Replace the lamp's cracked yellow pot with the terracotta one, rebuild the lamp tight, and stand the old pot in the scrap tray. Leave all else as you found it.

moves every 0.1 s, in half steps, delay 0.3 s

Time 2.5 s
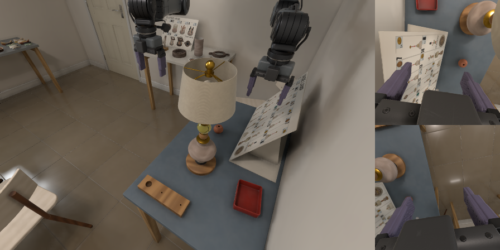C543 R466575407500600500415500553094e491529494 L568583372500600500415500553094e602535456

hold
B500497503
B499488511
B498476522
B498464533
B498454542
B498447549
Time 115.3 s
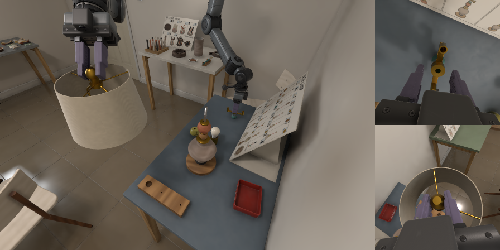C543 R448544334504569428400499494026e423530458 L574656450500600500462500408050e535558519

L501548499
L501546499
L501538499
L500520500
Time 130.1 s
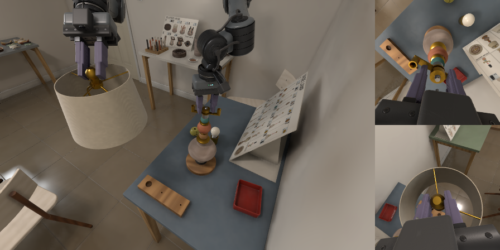C543 R448544334504569428400499494026e423530458 L517593367500600501587500548037e544521442

L500500500500382500500
L499500499500384500500
L500500500500384497500
L499500499499384499500
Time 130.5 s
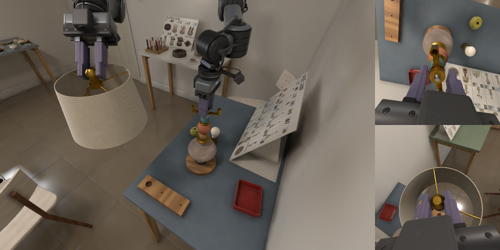C543 R448544334504569428400499494026e423530458 L517593367500600501528499596037e541529448

L500500500499386499500
L500500500500386500500
L499500499500384500500
L500500500499384499500
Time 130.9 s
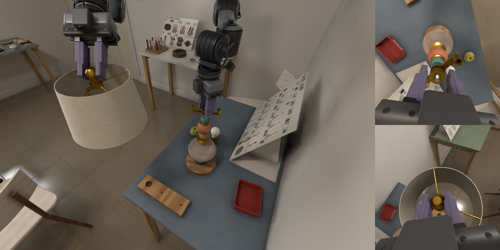C543 R448544334504569428400499494026e423530458 L517593367500600500442500581037e539534453

L501500499499384499500
L500500500500384500500
L499500499500384500500
L500500500500386500500
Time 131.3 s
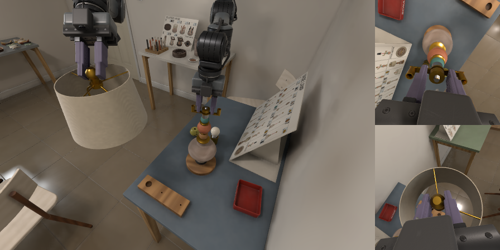C543 R448544334504569428400499494026e423530458 L517593367500600500400500495037e536536455

L500500500501386499500
L501500499501384499500
L500498497499384499500
L500498500499384499500
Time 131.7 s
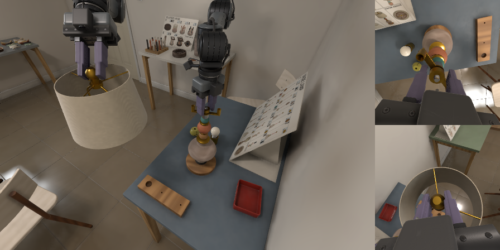C543 R448544334504569428400499494026e423530458 L517593367499600501432500426037e534534454

L500500500500384500500
L501500499501384499500
L499498499501384499500
L500498500499384499500
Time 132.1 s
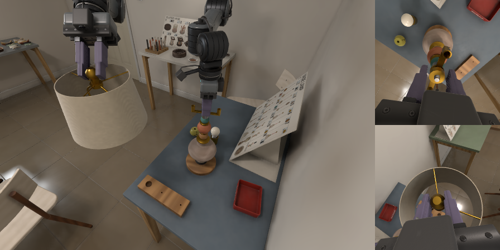C543 R448544334503569428400499494026e423530458 L517593367500600500515500401037e529530451

L500500500499384499500
L500500500501396499500
L500498500501414499500
L500500500500442500500
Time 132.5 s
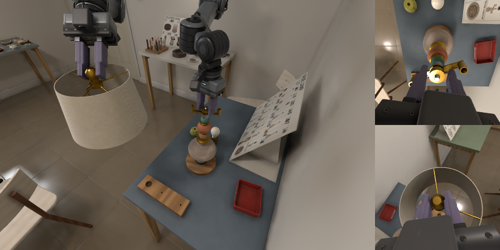C543 R448544334503569428400499494026e423530458 L517593367500600500587500450037e523522447

L500502500500474500500
hold
hold
hold
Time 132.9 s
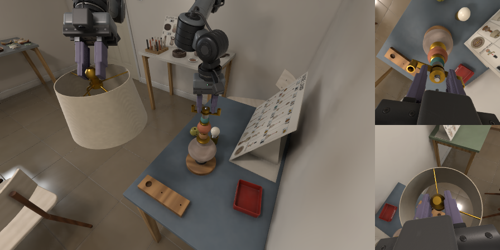C543 R448544334504569428400499494026e423530458 L517593367500600500600500504037e521517444

L500500500500500500475
hold
hold
hold
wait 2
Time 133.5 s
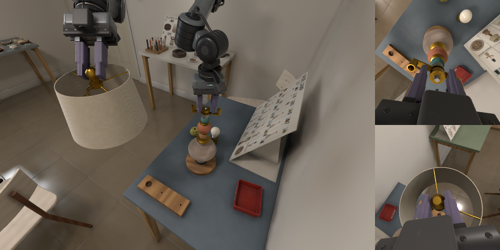C543 R448544334504569428400499494026e423530458 L517593367500600501600500505037e521517444

hold
hold
L500500500500518500500
L500500500500546500500e508518509
L501500499500574500500
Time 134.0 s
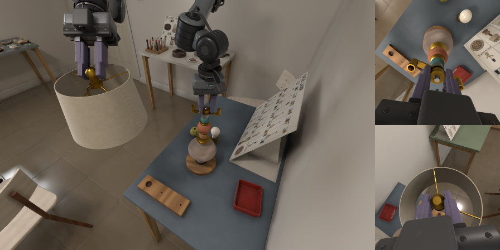C543 R448544334504569428400499494026e423530458 L517593367500600500600500505026e521517444

L501500499500598500500
L500500497500612500500
L499500499500618500500e525540520
L499500499500618500500
